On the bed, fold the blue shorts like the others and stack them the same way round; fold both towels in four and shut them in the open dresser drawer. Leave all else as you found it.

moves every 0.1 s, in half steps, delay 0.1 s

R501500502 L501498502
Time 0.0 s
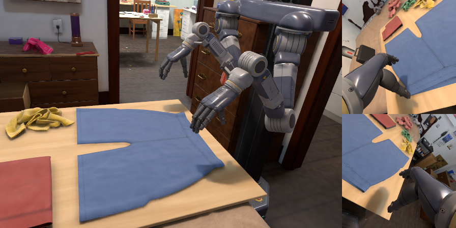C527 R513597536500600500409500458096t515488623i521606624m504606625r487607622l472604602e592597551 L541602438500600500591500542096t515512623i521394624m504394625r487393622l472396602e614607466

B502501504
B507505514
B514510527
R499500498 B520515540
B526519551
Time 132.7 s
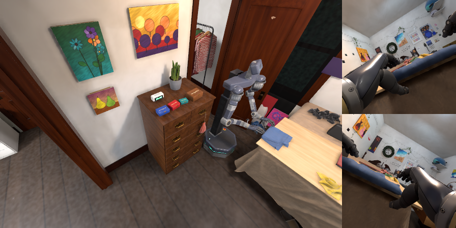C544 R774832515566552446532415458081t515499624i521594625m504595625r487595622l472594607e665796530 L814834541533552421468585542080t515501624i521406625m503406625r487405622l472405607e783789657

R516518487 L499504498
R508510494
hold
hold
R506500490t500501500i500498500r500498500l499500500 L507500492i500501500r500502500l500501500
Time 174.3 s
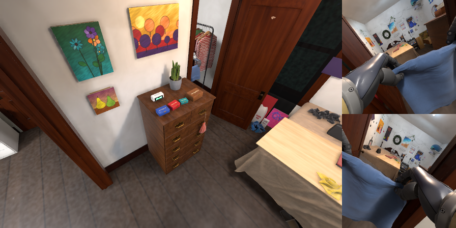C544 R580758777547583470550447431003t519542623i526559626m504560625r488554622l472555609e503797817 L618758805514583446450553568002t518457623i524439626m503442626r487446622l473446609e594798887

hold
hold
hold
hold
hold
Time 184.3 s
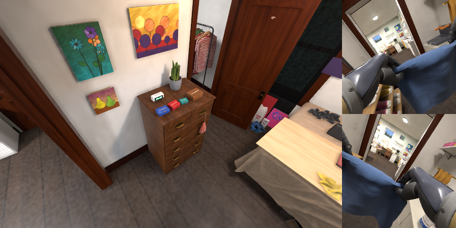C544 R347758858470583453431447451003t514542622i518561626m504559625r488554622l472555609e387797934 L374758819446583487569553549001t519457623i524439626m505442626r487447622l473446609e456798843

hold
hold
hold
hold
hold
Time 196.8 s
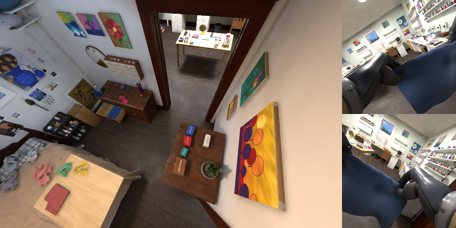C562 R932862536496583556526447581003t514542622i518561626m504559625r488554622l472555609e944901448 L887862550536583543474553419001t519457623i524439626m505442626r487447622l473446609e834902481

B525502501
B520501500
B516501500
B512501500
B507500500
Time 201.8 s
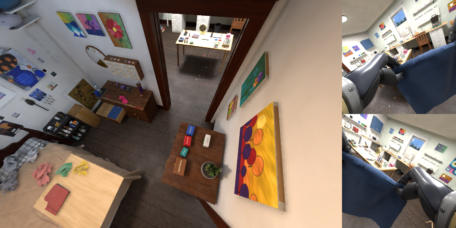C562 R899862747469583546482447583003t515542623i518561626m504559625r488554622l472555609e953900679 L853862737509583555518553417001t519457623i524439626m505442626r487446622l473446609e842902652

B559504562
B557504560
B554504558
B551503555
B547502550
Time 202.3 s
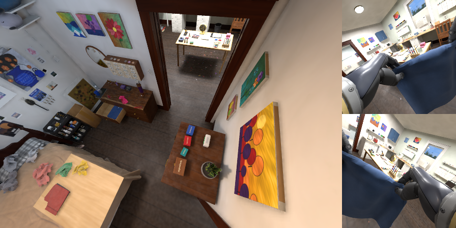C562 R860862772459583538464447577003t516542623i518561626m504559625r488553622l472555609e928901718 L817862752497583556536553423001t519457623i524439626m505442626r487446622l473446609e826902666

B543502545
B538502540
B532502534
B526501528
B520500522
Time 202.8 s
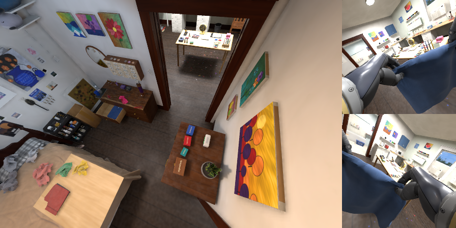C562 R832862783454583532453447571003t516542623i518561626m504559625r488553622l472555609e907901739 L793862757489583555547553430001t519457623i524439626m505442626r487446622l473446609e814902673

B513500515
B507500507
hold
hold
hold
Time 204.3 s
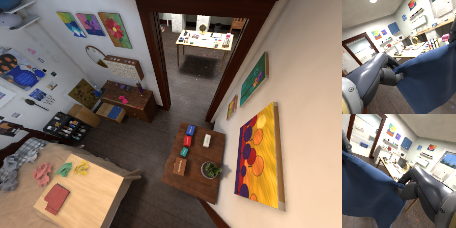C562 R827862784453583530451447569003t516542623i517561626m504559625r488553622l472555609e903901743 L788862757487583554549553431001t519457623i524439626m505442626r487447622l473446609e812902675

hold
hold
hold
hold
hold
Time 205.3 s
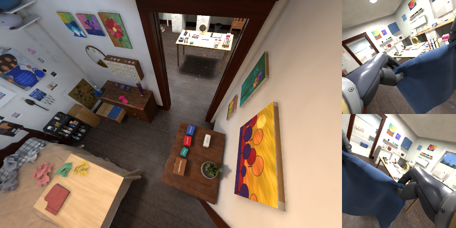C562 R827862784453583530451447569003t516542623i517561626m504559625r488553622l472555609e903901743 L788862757487583554549553431001t519457623i524439626m505442626r487447622l473446609e812902675

hold
hold
hold
hold
hold
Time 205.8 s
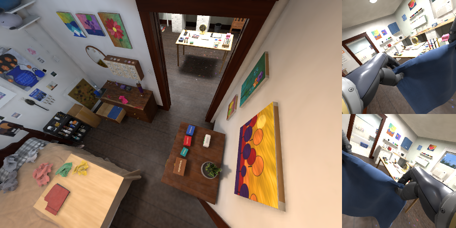C562 R827862784453583530451447569003t516542623i517561626m504559625r488553622l472555609e903901743 L788862757487583554549553431001t519457623i524439626m505442626r487447622l473446609e812902675

hold
hold
hold
hold
B502500502
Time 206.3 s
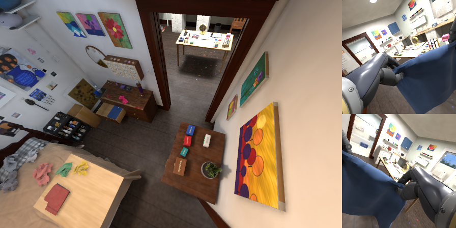C562 R827862784453583530451447569003t516542623i517561626m504559625r488553622l472555609e903901743 L788862757487583554549553431001t519457623i524439626m505442626r487447622l473446609e812902675

B507500506
B513499510
B519499514
B524499518
B528499521
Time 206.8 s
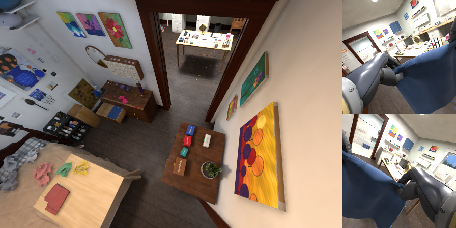C562 R818862788452583528448447567003t516542623i517561626m504559625r488553622l472555609e895901751 L780862759485583554552553433001t519457623i524439626m505442626r487447622l473446609e807902678

B532498525
B537498529
B541499532
B545499534
B548498537
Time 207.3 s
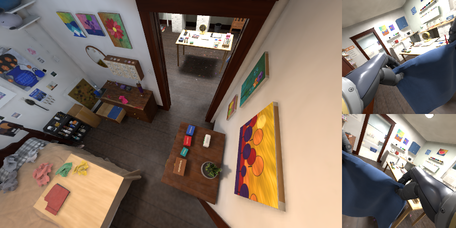C562 R793862798449583523441447561003t516542623i517561626m504559625r488553622l472555609e874901769 L759862765479583552559553439001t519457623i524439626m505442626r487447622l473446609e794902687

B551498540
B554499542
B557499544
B559499545
B560499546
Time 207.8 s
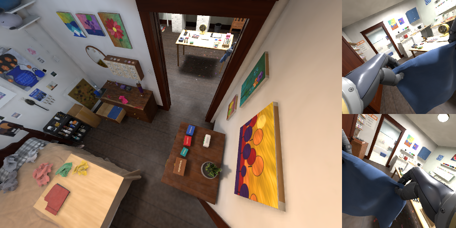C562 R754862806446583514432447550003t517542623i517561626m504559625r488553622l472555609e839901791 L726862768470583547569553450001t519457623i524439626m505442626r487447622l473446609e774902697

B561499547
L503498496 B561499548
B562498548
B562498548
B561499548
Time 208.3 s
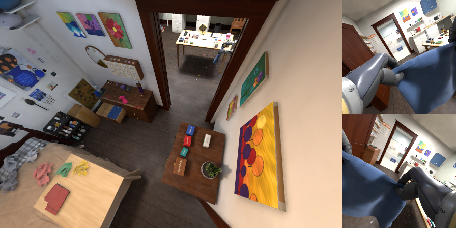C562 R711862808444583504424447537002t517542623i517561626m504559625r488553622l472555609e797901809 L690862765462583541577553464001t519457623i524439626m505442626r487447622l473446609e751902705

B559499546
B558499545
B556499544
B554499542
B551498539
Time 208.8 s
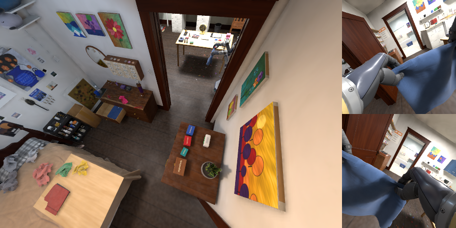C562 R670862802444583494418447523002t518543623i517561626m504558624r488553622l472555609e755901818 L657862756456583534582553477001t519457622i524439626m505442626r487447622l473446609e727902707

Rl500499500 B548498536
B544498534
B540499531
B536499528
B532499525
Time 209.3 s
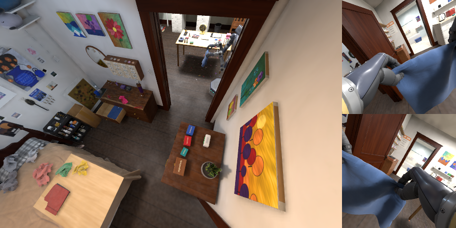C562 R641862793446583487416447512002t518543623i517561626m504558624r488553622l472554609e724901820 L634862747452583528584553488001t519457622i524439626m505442626r487447622l473446609e710902707

B527499521
B522499517
B517499513
B512499510
B507499505
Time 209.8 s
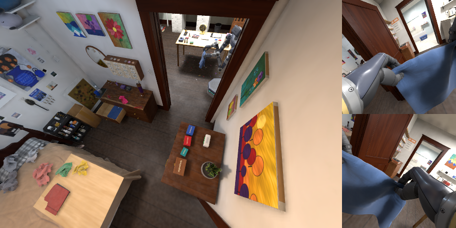C562 R628862788447583484416447507002t518543623i517561626m504558624r488553622l472554609e708901819 L624862740450583525585553493001t519457622i524439626m505442626r487447622l473446609e702902705

B503499503
B504498506
B509495513
B515491521
B521488528
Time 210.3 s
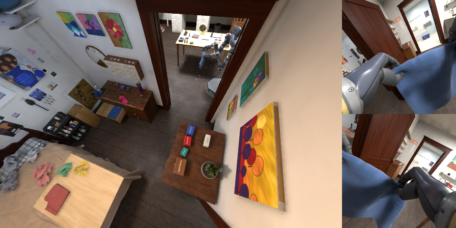C562 R623861785447583482416447504002t518543623i517561626m504558624r488553622l472554609e702901820 L621861738449583523585553497001t519457622i524439626m505442626r487447622l473446609e700902706

B526485535
B531483542
B536480549
B541478555
B545476561
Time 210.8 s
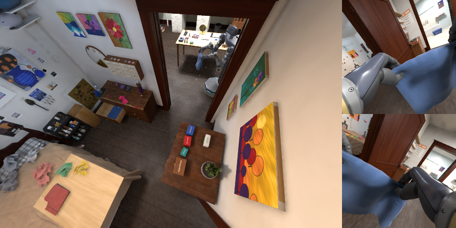C562 R604861776450583474416447491002t518543623i517561626m504558624r488553621l472554609e680901822 L609862728446583515584553509001t519457622i524439626m505442626r487447622l473446609e693902708

B548475566
B552474570
B555472573
B557471576
B558470579
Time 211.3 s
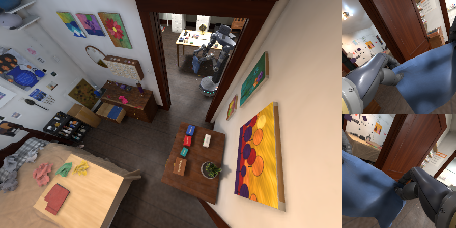C562 R573862748460583460422447467002t519543623i517561626m504558624r488553621l472554609e629901814 L591862704444583499578553534001t519457622i524439626m505442626r487447622l473446609e677902710

B560470581
B561469582
B561469581
B560470581
B559471580
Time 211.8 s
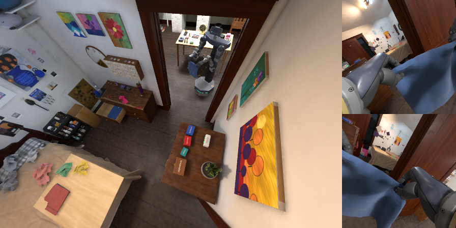C562 R550862710475583450436447444002t520543623i517561626m504558624r488553621l472554609e583901790 L581862675447583481564553556001t519457622i524439626m505442626r487447622l473446609e661902706

B558471578
B556471575
B553472571
B549474567
B546476563
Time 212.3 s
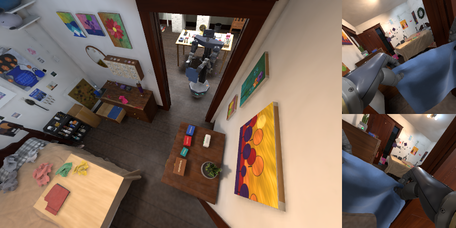C562 R540862671490583445455447428001t520543623i517561626m504558624r488553621l472554609e550901757 L580862646455583467545553572001t519457622i524439626m505442626r487446622l473446609e648902699

B542478557
B538480551
B533482545
B528484539
B523487532
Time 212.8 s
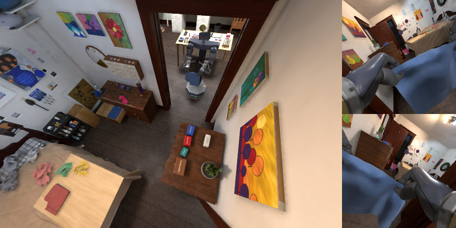C562 R540862646500583444468447422001t520543623i517561626m504558624r488553621l472554609e536901735 L584862628461583460532553579001t518457622i524439626m505441626r487446622l473446609e642902693

B518490525
B512493517
B506496509
hold
hold
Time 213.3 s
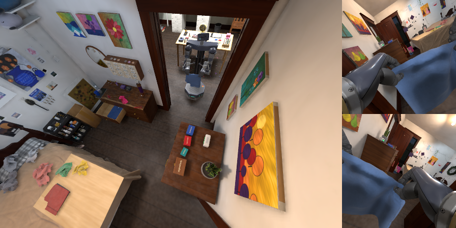C562 R542862637504583444474447419001t520543623i516561626m504558624r488553621l472554609e530901722 L587862622464583457526553581001t518457622i524439626m505441626r487446622l473446609e639902690

hold
hold
hold
hold
hold
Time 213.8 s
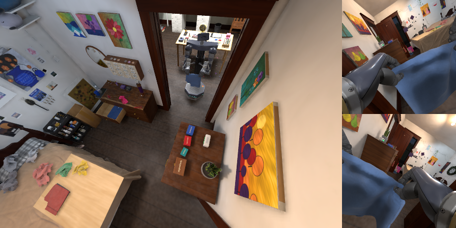C562 R542862637504583444474447420001t520543623i516561626m504558624r488553621l472554609e530901722 L587862622464583457526553581001t518457622i524439626m505441626r487446622l473446609e639902690

hold
hold
hold
hold
hold
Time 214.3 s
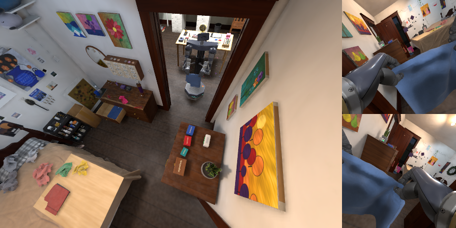C562 R542862637503583444474447420001t520543623i516561626m504558624r488553621l472554609e530901722 L587862622464583457526553581001t518457622i524439626m505441626r487446622l473446609e639902690

hold
hold
hold
hold
hold
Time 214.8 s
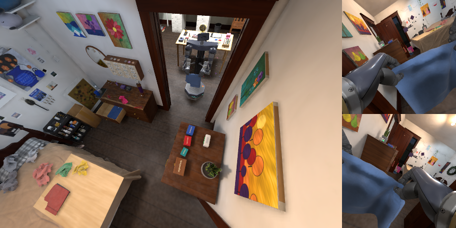C562 R542862637503583444474447420001t520543623i516561626m504558624r488553621l472554609e530901722 L587862622464583457526553581001t518457622i524439626m505441626r487446622l473446609e639902690

hold
hold
hold
hold
hold
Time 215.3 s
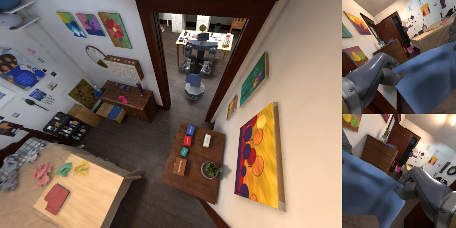C562 R542862637503583444474447420001t520543623i516561626m504558624r488553621l472554609e530901722 L587862622464583457526553581001t518457622i524439626m505441626r487446622l473446609e639902690

hold
hold
hold
hold
hold
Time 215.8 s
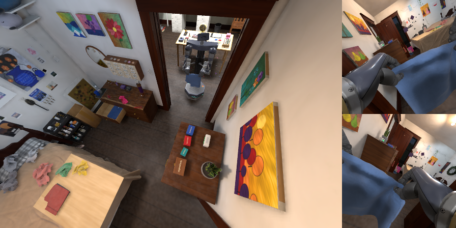C562 R542862637503583444474447420001t520543623i516561626m504558624r488553621l472554609e530901722 L587862622464583457526553581001t518457622i524439626m505441626r487446622l473446609e639902690

hold
hold
hold
hold
B501500500
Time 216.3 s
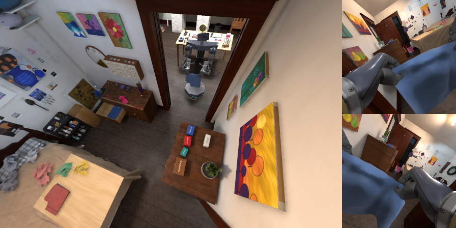C562 R542862637503583444474447420001t520543623i516561626m504558624r488553621l472554609e530901722 L587862622464583457526553581001t518457622i524439626m505441626r487446622l473446609e639902690

B506500499
B512500499
B518499499
R499502496 L499502496 B524499498
B531498497
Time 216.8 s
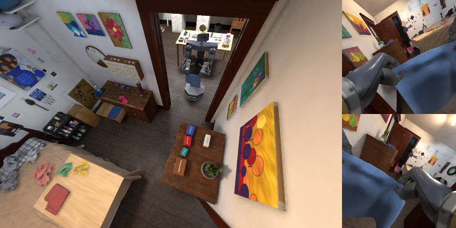C562 R539862630503583444473447420001t520543623i516561626m504558624r488553621l472554609e527901716 L584862615464583457527553580001t518457622i524439626m505441626r487446622l473446609e636902682

B536498496
B540498496
B544498496
B549498496
B553498495
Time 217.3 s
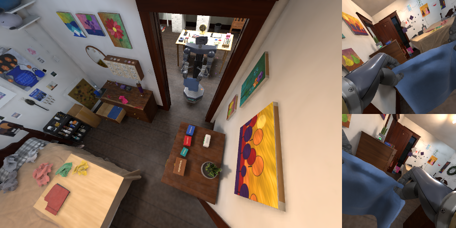C562 R529862609502583444472447420001t520543623i516561626m504558624r488553621l472554609e518901695 L573862594463583458528553580001t518457622i524439626m505441626r487447622l473446609e627902660

B555498495
B557497495
B559497495
B561497494
B561497494
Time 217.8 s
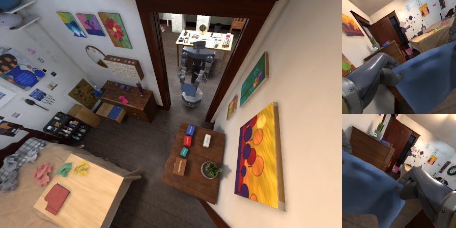C562 R514862581501583444470447421001t520543623i516561626m504558624r488553621l472554609e505901667 L558862564462583459529553579001t518457622i524439626m505441626r487446622l473446609e613902629

B560497494
B559497495
B558497495
B556498495
B554498495
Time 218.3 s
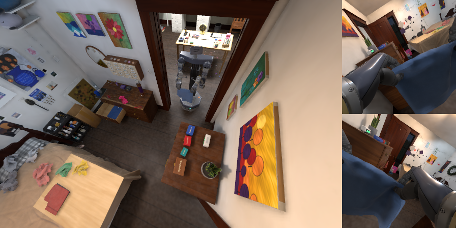C562 R499862552500583444469447421001t520543623i516561626m504558624r488553621l472554609e492901638 L543862534461583460531553579001t518457622i524439626m505441626r487447622l473446609e599902599

B550498495
B546498496
B542498496
B537498497
B531498497
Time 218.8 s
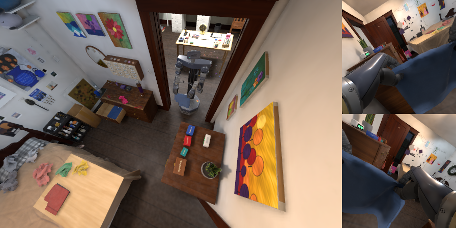C562 R487862530499583444467447422001t520543623i516561626m504558624r488553621l472554609e481901617 L530862512461583460532553578001t518457622i524439626m505441626r487447622l473446609e588902576

B526499498
B520499498
B514500499
B508500499
B504500499
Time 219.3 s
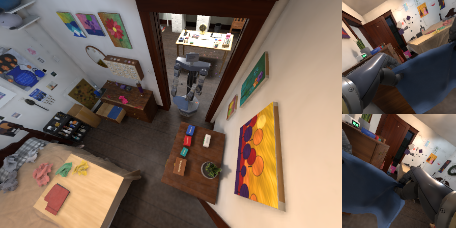C562 R482862521499583444467447422001t520543623i516561626m504558624r488553621l472554609e477901608 L525862503461583460533553578001t518457622i524439626m505441626r487447622l473446609e583902566

B507501496
B516502491
B527503486
B535504482
B543505478
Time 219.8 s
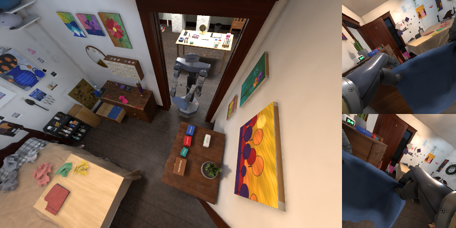C562 R475862515496583444464447424001t520543623i516561626m504558624r488553621l472554609e473901601 L518862494459583462536553577001t518457622i524439626m505441626r487447622l473446609e578902555

B548506474
B552506472
B554506471
B556506470
B555506470
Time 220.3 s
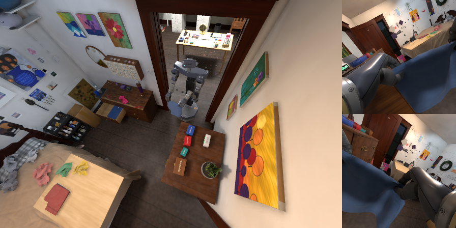C562 R454862495490583445456447428001t520543623i517561626m504558624r488553621l472554609e462901581 L494862470455583467544553572001t519457622i524439626m505441626r487447622l473446609e561902524

B552506472
B547505475
B542505478
B535504481
B526503485
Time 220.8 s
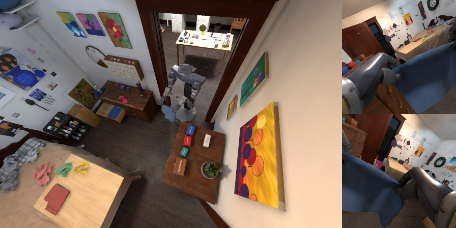C562 R434862480486583446449447432001t520543623i517561626m504558624r488553621l472554609e450901566 L472862452452583471551553568001t519457622i524439626m505441626r487447622l473446609e543902500

B517502491
B508501496
B504500498
B508499498
B517498495
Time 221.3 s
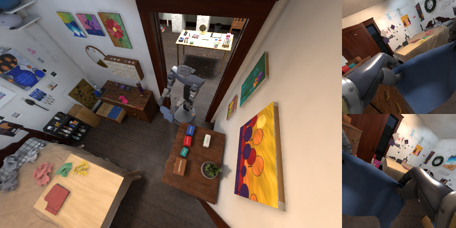C562 R430861479484583446448446433001t520543623i517561626m504558624r488553621l472554609e447901563 L467861449451583472552553567001t519457622i524439626m505441626r487447622l473446609e539902495

B526496493
B533495491
B539495489
B545494487
B549493486
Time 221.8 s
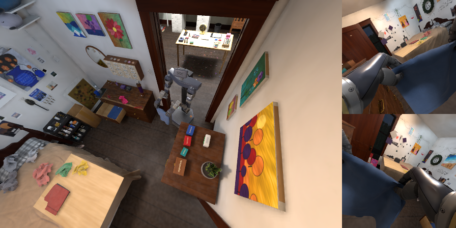C562 R412862468482583447445447435001t520543623i517561626m504558624r488553621l472554609e433901552 L448862437451583474555553565001t519457622i524439626m505441626r487447622l473446609e522902481

B553492485
B555492485
B557491484
B558491483
B558491483
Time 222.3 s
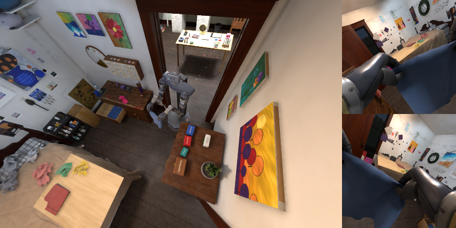C562 R383862454479583448442447439001t520543623i517561626m504558624r488553621l472554609e409901536 L418862421449583477558553562001t519457622i524439626m505441626r487447622l473446609e494902460

B556492484
B553492485
B550493486
B545493488
B540494489
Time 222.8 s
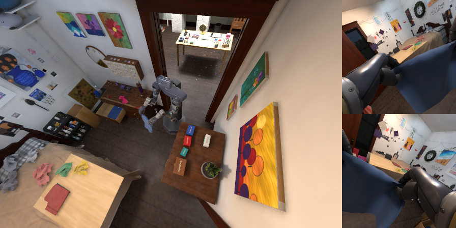C562 R356862442476583449438447442001t520543623i517561626m504558624r488553621l472554609e387901523 L388862407448583480562553558001t519457622i524439626m505441626r487447622l473446609e467902442

B533495490
B527497492
B519498495
B512498497
hold
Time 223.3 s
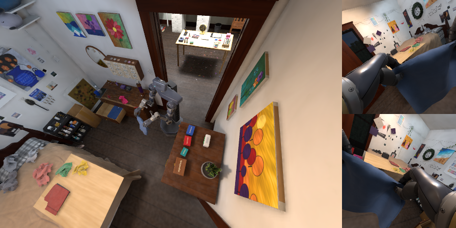C562 R343862437475583450437447444001t520543623i517561626m504558624r488553621l472554609e376901517 L374862401447583481563553557001t519457622i524439626m505441626r487447622l473446609e454902434

B504500500
B510500502
B518499503
B524498504
B530498505
